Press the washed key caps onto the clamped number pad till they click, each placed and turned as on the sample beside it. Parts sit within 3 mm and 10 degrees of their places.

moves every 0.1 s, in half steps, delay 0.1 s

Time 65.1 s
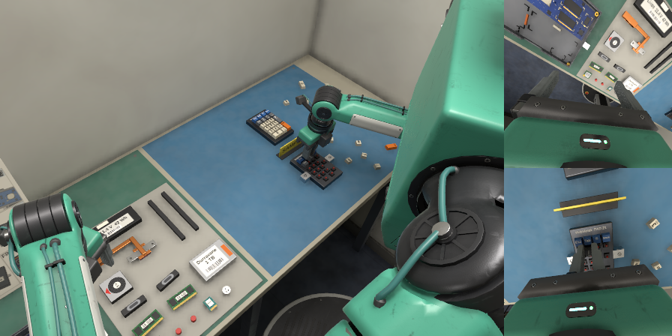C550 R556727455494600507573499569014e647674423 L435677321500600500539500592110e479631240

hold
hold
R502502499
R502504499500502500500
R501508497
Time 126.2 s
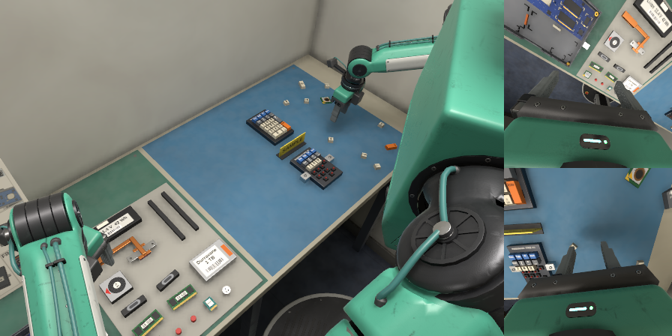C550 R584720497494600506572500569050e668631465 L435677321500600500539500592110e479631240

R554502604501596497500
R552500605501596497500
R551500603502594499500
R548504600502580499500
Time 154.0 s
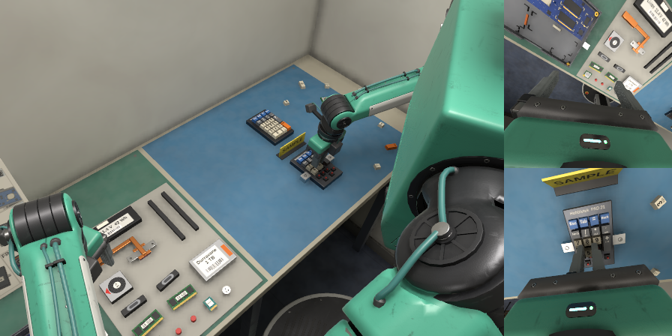C550 R561728448494600506573500568015e651648466 L435677321500600500539500592110e479631240

R502508499500500500510
R502504499500500500508
R502500499
hold
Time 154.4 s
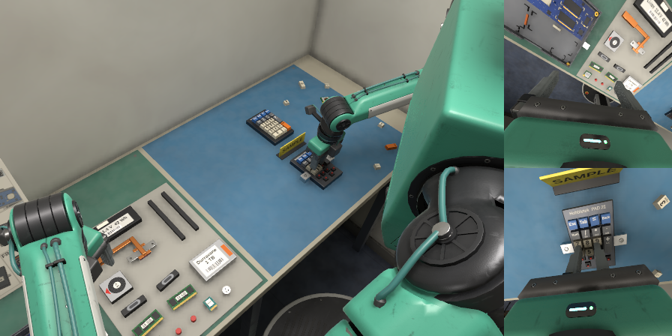C550 R561730448494600506573500568023e651648465 L435677321500600500539500592110e479631240

hold
hold
R502494499
R502488499500500500477
R502490499
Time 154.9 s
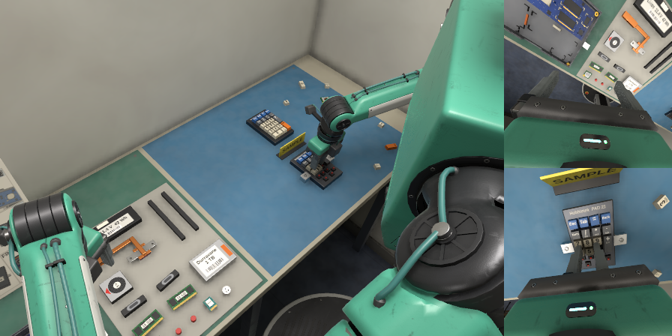C550 R561729448494600506573500568022e651648465 L435677321500600500539500592110e479631240

hold
R502498499
hold
R502504499
R502510499
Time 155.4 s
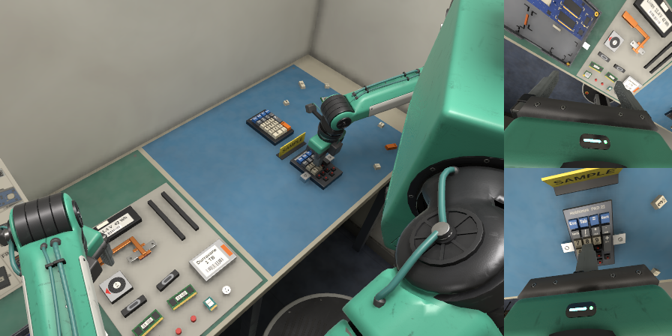C550 R561728448494600506573500568000e651648466 L435677321500600500539500592110e479631240

R502516499
R502518499
R502524499
R502530499
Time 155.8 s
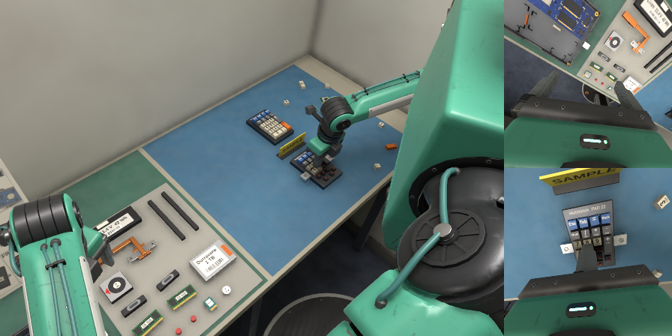C550 R561730448494600506573500568000e651648465 L436677321500600500539500592110e479631240

R502532499
hold
hold
hold
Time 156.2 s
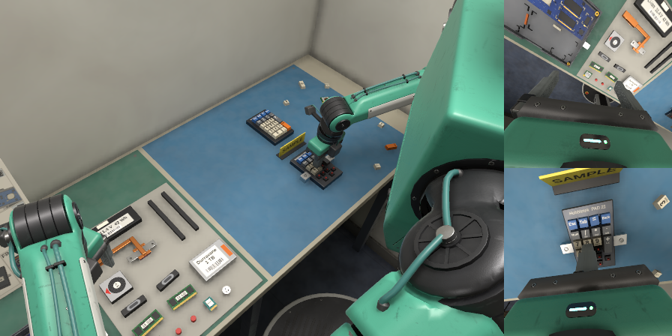C550 R561730448495600506573499569000e651649465 L435677321500600500539500592110e479631241

R502512499
R502494499
R502482499
R501472502
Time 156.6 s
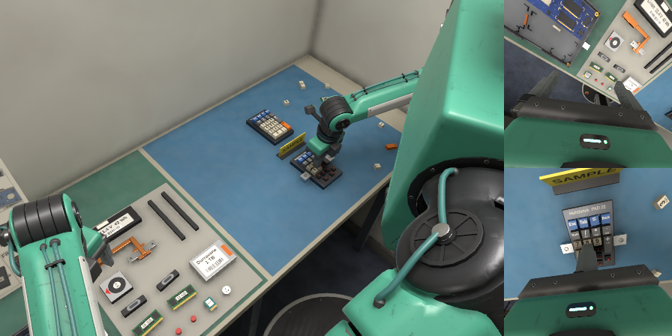C550 R561729448495600506573500569000e651649466 L435678322500600500539500592110e479632240

R501462508501494502500
R497456522501486502530
R490460547500472500500
R483472571500460500500
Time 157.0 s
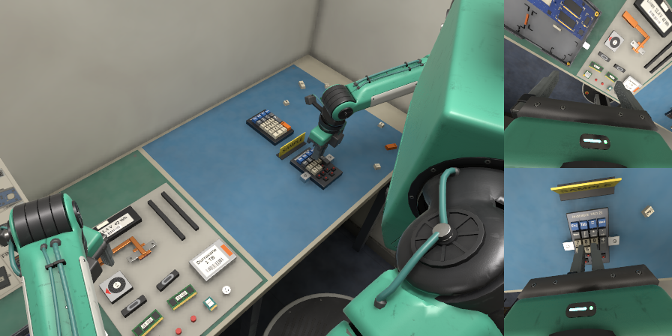C550 R561721452493600506568500574023e651643470 L435677321500600500539500592110e479631240

R477486596500454500500
R473494610500450500500
R473498614501450502500
R473498616501450502500
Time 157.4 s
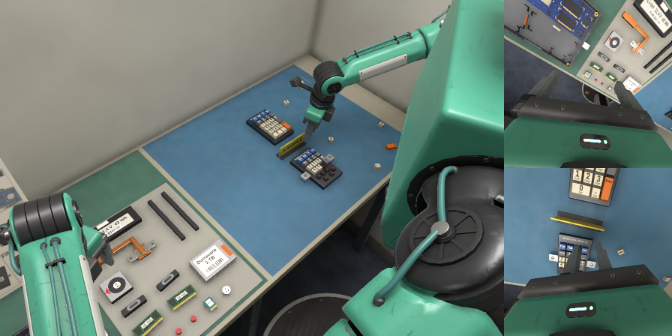C550 R555719473492600503538500592030e646631482 L435677322500600500539500592110e479631240

R473498616500450500500
R473498616502450499500
R473498616502450499500
R473498614501450502500
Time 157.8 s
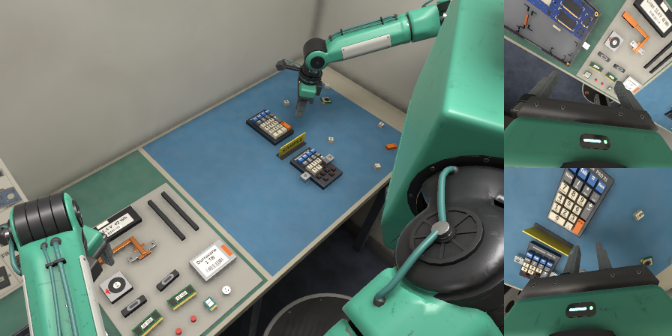C550 R549719498492600500502500600030e639626488 L435677322500600500539500592110e479631240

R473504608501448502500
R476512599502450499500
R481532578502456499500
R487546555502464499500
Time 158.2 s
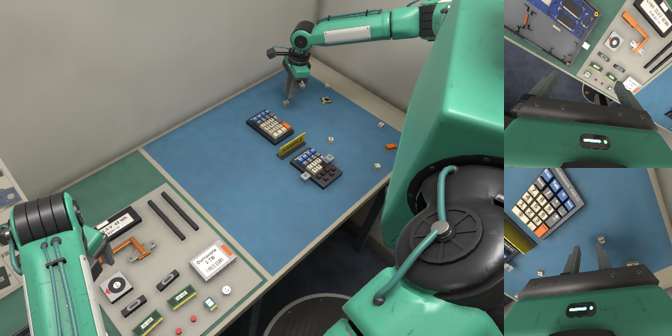C550 R543721521492600496467501594030e629631489 L435677322500600500539500592110e479631240

R493544530502478499500
R497530511503490501500
R500514500503496501500
hold
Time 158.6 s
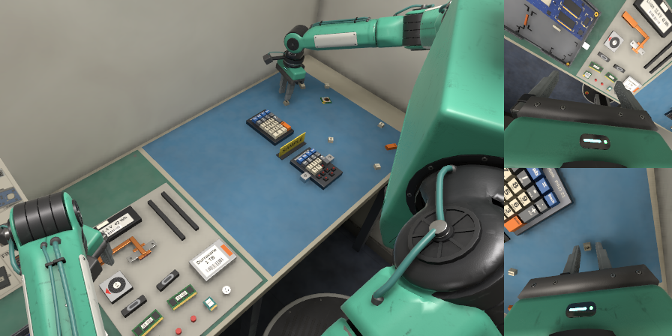C550 R541729527492600495454501589030e621638487 L435677322500600500539500592110e479631240

R501498497502500499500
hold
R501500497
R501508497
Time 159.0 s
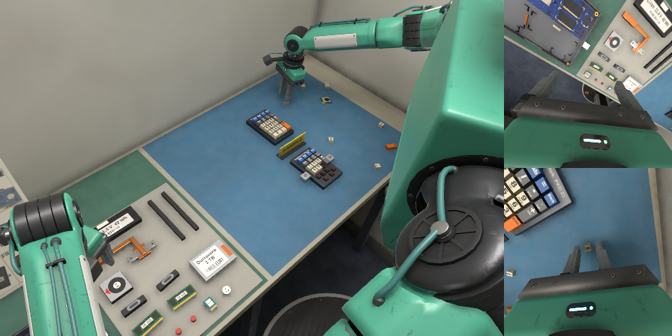C550 R541729527492600496454500589030e620638487 L435677322500600500539500592110e479631240

R503518497
R501524496500502500500
R501524496
R501516497
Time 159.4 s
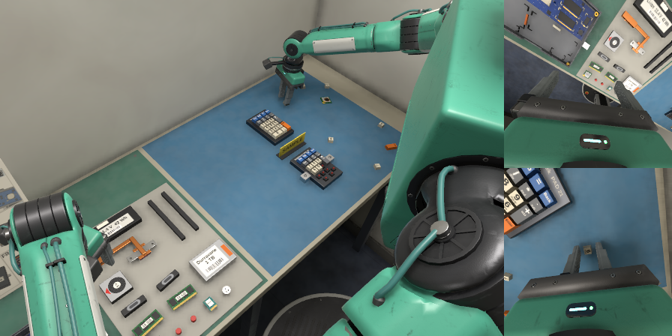C550 R541734526492600496454500589030e619640486 L435677322500600500539500592110e479631240

R502508499
hold
R501500497
R501498497500500500470
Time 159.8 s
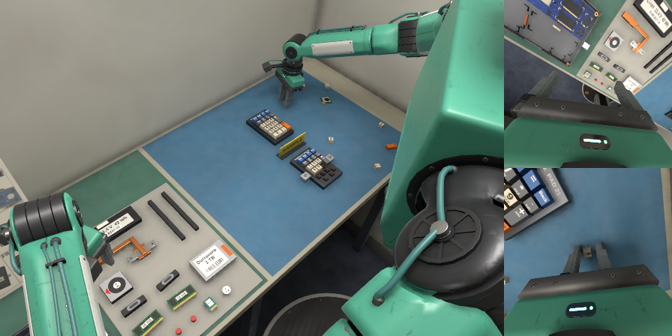C550 R541736527492600496455500589030e618642485 L435677322500600500539500592110e479631240

hold
hold
hold
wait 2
R501482497
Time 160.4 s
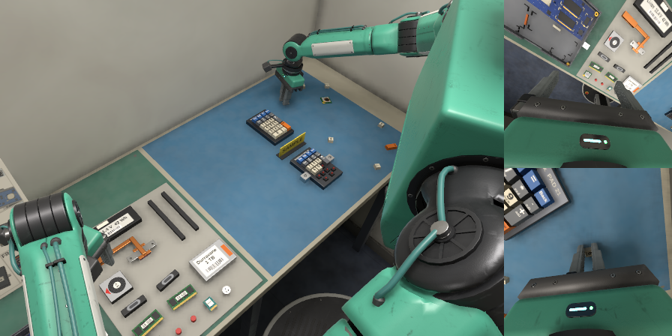C550 R541736527492600496455500589015e618642485 L435677322500600500539500592110e479631240

R503462495
R504440488
R509428476500496500500
R516434453500494500500
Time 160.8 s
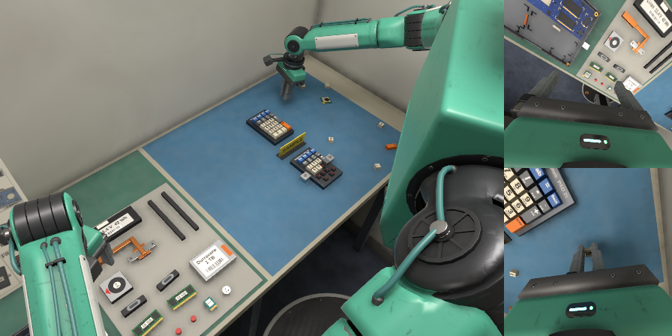C550 R542727525492600496454500589015e622638487 L435677322500600500539500592110e479631240

R523450429500492500500
R529474404498490501500
R533490390498488501500
R534498381498488501500
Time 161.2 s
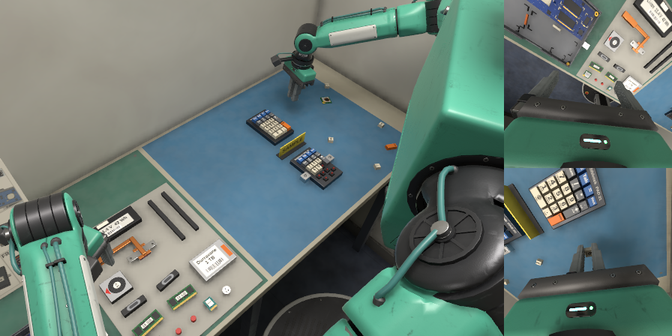C550 R547718508493600496448500586015e632627490 L435677322500600500539500592110e479631240

R534498381498490501500
R536498379500490500500
R536498381500490500500
R536498381498488501500
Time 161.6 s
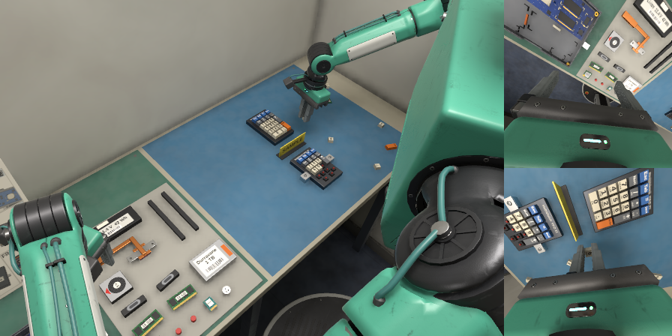C550 R554718483493600496442499581015e639620490 L435677322500600500539500592110e479631240

R534500381498488501500
R534504386500490500500
R531510395500490500500
R525524416499490498500
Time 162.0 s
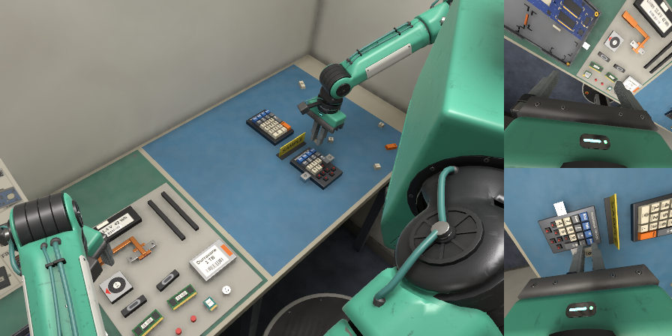C550 R561719459493600495435499576015e643621488 L435677322500600500539500592110e479631240

R518536439497492499500
R511534465
R506524485500498500500
R503512495
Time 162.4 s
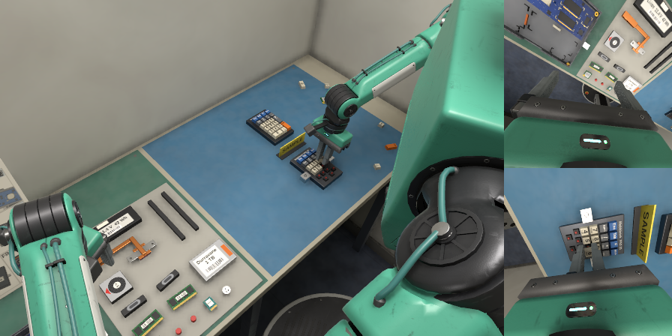C550 R565726448494600494432500573015e645629484 L435677321500600500539500592110e479631240

hold
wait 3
R502500499
R504504499
R504508499501498502500
